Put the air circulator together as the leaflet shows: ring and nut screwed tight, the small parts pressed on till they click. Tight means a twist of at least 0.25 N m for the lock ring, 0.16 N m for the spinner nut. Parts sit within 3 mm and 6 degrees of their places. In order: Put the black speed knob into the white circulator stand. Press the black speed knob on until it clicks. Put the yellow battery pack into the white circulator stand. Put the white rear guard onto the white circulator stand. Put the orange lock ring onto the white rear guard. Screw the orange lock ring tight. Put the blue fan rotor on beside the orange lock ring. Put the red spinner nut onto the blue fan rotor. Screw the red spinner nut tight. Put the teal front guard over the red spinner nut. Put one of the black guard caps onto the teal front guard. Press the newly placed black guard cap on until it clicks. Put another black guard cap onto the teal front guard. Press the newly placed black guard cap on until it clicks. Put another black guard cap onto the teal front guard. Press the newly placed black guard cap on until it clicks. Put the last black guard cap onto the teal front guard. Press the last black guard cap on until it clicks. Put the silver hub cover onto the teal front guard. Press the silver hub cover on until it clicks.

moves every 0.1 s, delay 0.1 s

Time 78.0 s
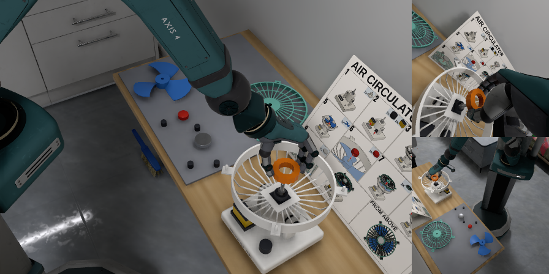C549 R538679387506598479596500527047t515517624i521579625m504579625e457555387

Ri500493499
R499500499500500500500t501513498
hold
R500500500
hold
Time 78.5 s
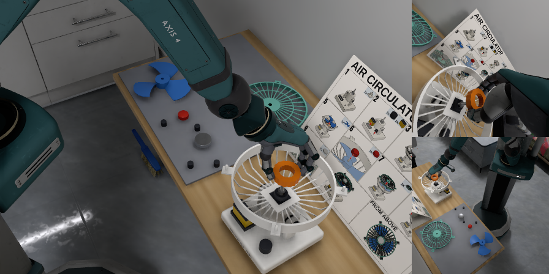C549 R538680386506598479596499527047t515517624i521579625m504579625e458555386

hold
hold
hold
R499507500
R498516500500500501500
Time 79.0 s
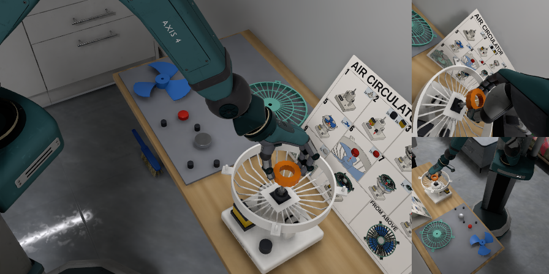C549 R538680386506598479596499527047t515517624i521579625m504579625e458555386

R498522499
R499524499
R500522500
R500518501
R500513500
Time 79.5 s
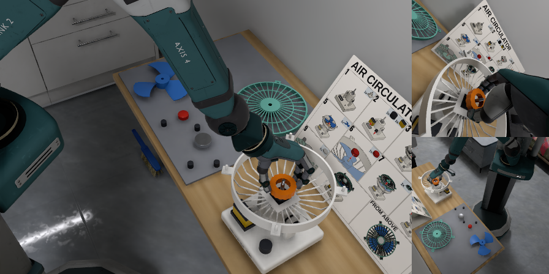C549 R537691386505598479596500527047t515517624i521579625m504579625e464561386

R500509500
hold
hold
R500500500
hold
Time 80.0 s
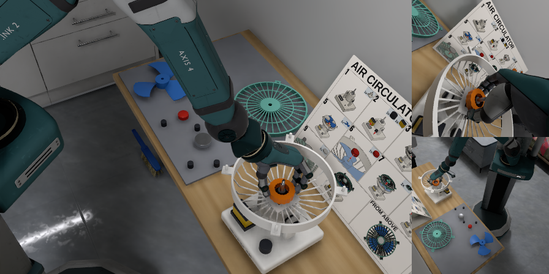C549 R537694386506598479596500527047t515517624i521578625m504579625e467564386

hold
R500500500502502500500
R501500500504505501500
R501500499506509502500
R501499498508512502500
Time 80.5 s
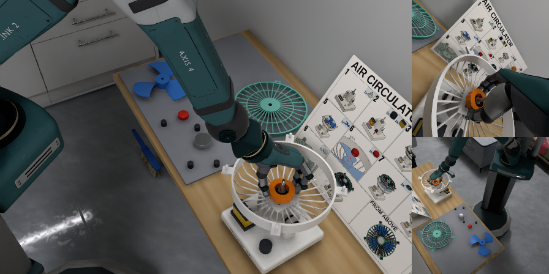C549 R537694386504598482597500523047t515517624i521578625m504579625e467564386

R501499498509513501500
R501500498509513501500t503514498i499493499
R500500498507510500500
R500500499505507500500
hold
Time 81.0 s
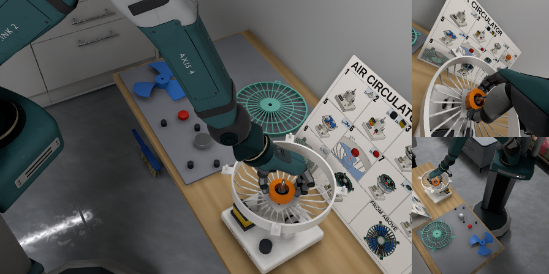C549 R537694386500600496600500502047t516517624i521578625m505579625e467564385

Rt502515498
hold
Ri499492500
Rt501511499i499494500m500496500
Rt500504500i500498500m500499500
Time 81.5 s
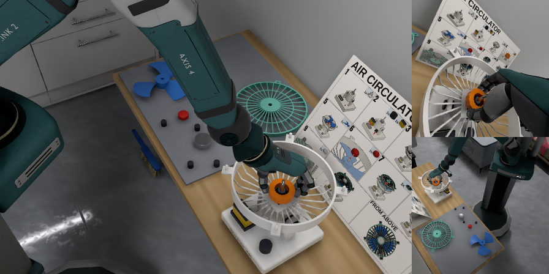C549 R537694386500600498600500499047t516517624i521579625m505579625e467564385

Rt500499500i500501499m500501500
Rt500497500i500503500m500503500
Rt500495500i500505500m500505500
Rt500491500i500508500m500508500
Ri500505500m500505500
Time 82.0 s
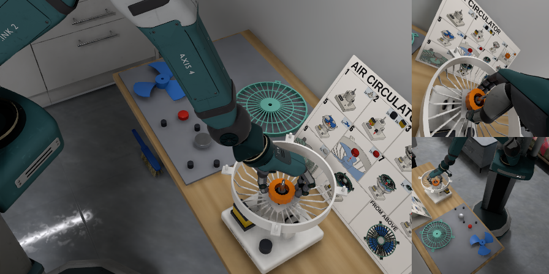C549 R537694386500600498600500499055t516513625i521583625m504583625e467564385

Rt500496500i500502500
hold
hold
hold
hold
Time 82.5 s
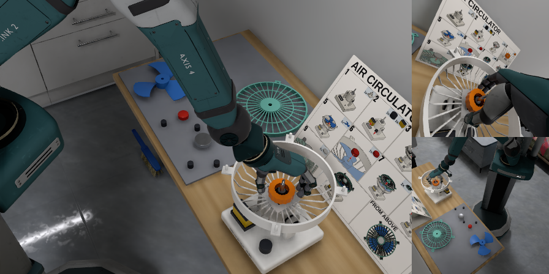C549 R537694386500600498600500499064t516507625i521586625m504587625e467564385

R500499500
R501498500501502500500
R501498500502503500500
hold
hold
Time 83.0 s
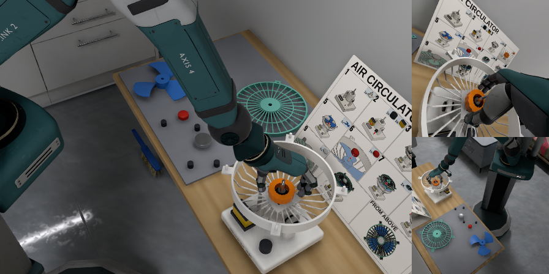C549 R538694386500600500600500497064t516507625i521586625m504587625e467564385

hold
R510499486500503497500
R518499476500505495500
R510500488500502496500t499500500
R499500507500498498500t499504500
